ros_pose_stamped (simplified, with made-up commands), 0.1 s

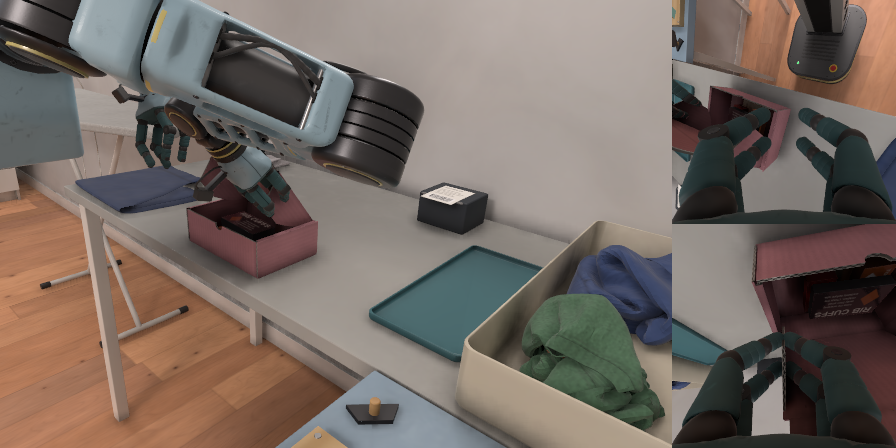R 416 -89 126, 63 0 -78, 11 99 9, 0, tips 19 -7 129, 19 6 130, -19 6 130, -19 -7 130. L 364 169 161, -18 -48 -86, -23 87 -43, 28, tips 19 23 131, 19 -22 131, -19 -22 131, -19 22 131. Base. Camera -97 -676 404, 70 60 -38, 67 -74 5
right_pose: {position: {x: 0.4163, y: -0.0893, z: 0.1265}, orientation: {x: 0.069, y: 0.941, z: 0.022, w: 0.331}}
right_gripper: {position: 0.0000}
right_thumb: {thumb_x: 0.0187, thumb_y: -0.0066, thumb_z: 0.1294}
right_index: {index_x: 0.0186, index_y: 0.0058, index_z: 0.1301}
right_middle: {middle_x: -0.0186, middle_y: 0.0060, middle_z: 0.1300}
right_ring: {ring_x: -0.0186, ring_y: -0.0065, ring_z: 0.1305}
left_pose: {position: {x: 0.3644, y: 0.1691, z: 0.1605}, orientation: {x: 0.092, y: -0.960, z: 0.236, w: 0.117}}
left_gripper: {position: 0.0283}
left_thumb: {thumb_x: 0.0185, thumb_y: 0.0226, thumb_z: 0.1313}
left_index: {index_x: 0.0186, index_y: -0.0218, index_z: 0.1309}
left_middle: {middle_x: -0.0186, middle_y: -0.0223, middle_z: 0.1309}
left_ring: {ring_x: -0.0186, ring_y: 0.0222, ring_z: 0.1309}
base: {forward: 0.0000, left: 0.0000, turn_left: 0.000}

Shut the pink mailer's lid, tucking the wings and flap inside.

right_pose: {position: {x: 0.4170, y: -0.0895, z: 0.1261}, orientation: {x: 0.070, y: 0.940, z: 0.023, w: 0.333}}
right_thumb: {thumb_x: 0.0187, thumb_y: 0.0138, thumb_z: 0.1169}
right_index: {index_x: 0.0186, index_y: -0.0259, index_z: 0.1073}
right_middle: {middle_x: -0.0186, middle_y: -0.0256, middle_z: 0.1063}
right_ring: {ring_x: -0.0186, ring_y: 0.0256, ring_z: 0.1075}
left_pose: {position: {x: 0.3855, y: 0.1566, z: 0.1855}, orientation: {x: 0.180, y: -0.861, z: 0.401, w: 0.255}}
left_gripper: {position: 0.0290}
left_thumb: {thumb_x: 0.0185, thumb_y: 0.0229, thumb_z: 0.1313}
left_index: {index_x: 0.0186, index_y: -0.0224, index_z: 0.1309}
left_middle: {middle_x: -0.0186, middle_y: -0.0230, middle_z: 0.1309}
left_ring: {ring_x: -0.0186, ring_y: 0.0226, ring_z: 0.1309}
base: {forward: 0.0001, left: -0.0001, turn_left: 0.000}
